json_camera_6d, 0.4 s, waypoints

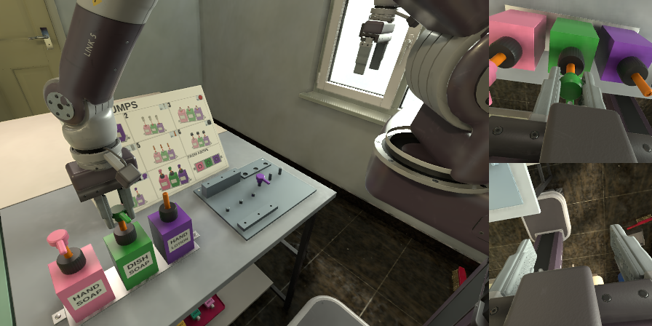R 371 -289 747, -4 83 56, 73 -35 58, 94. L -236 98 465, -3 84 53, 76 -33 56, 26. Base. Camera 519, 5 -83 -55
{"right": {"position": [0.371, -0.289, 0.747], "rotation": [-0.681, -0.431, 0.592, 0.731, -0.354, 0.584], "gripper": 0.094}, "left": {"position": [-0.236, 0.098, 0.465], "rotation": [-0.651, -0.422, 0.630, 0.758, -0.329, 0.563], "gripper": 0.026}, "base": [0.000, 0.000, 0.000]}

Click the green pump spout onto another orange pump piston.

{"right": {"position": [0.372, -0.288, 0.748], "rotation": [-0.681, -0.431, 0.592, 0.731, -0.354, 0.584], "gripper": 0.094}, "left": {"position": [-0.235, 0.098, 0.465], "rotation": [-0.651, -0.416, 0.634, 0.758, -0.329, 0.562], "gripper": 0.039}, "base": [0.000, 0.000, 0.000]}
